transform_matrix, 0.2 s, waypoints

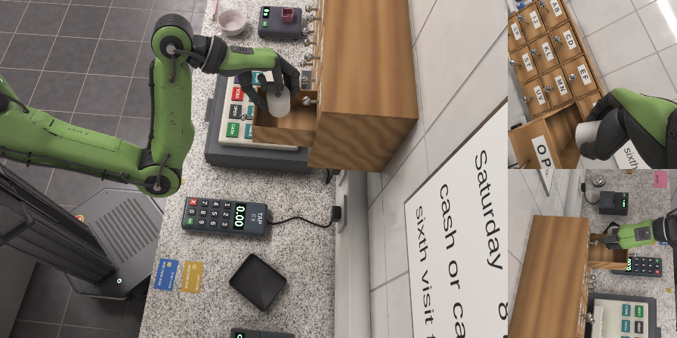R 530 -470 1385, 9 -59 -80, 89 -31 33, 37, tips 15 20 125, 23 70 125, 6 75 125, -10 42 56. Camera 221 -789 2011, 26 33 -91, 77 -63 -1
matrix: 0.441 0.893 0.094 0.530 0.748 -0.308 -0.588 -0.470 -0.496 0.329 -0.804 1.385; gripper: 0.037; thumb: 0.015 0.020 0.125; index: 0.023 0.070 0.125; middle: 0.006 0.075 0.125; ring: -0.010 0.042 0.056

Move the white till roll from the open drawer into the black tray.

matrix: 0.432 0.897 0.089 0.525 0.750 -0.303 -0.588 -0.478 -0.501 0.322 -0.804 1.387; gripper: 0.024; thumb: 0.015 0.035 0.122; index: 0.023 0.063 0.123; middle: 0.006 0.068 0.123
